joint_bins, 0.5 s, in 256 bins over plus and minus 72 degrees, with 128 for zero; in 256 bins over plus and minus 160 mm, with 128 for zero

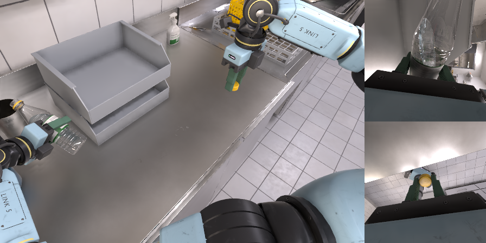R joints 101 -13 -80 58 -85 102 -150, 439 128 302, 0 0 -100, 67 -74 0, 30. L joints -16 54 38 76 -70 64 -3, 406 615 140, 83 -37 -41, 16 -54 82, 61. Torso joints 373. Camera -41 342 698, 65 -12 -75, -7 -99 10

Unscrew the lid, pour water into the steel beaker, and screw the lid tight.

128 128 128 128 128 128 128 50 152 138 106 103 131 131 130 131 128
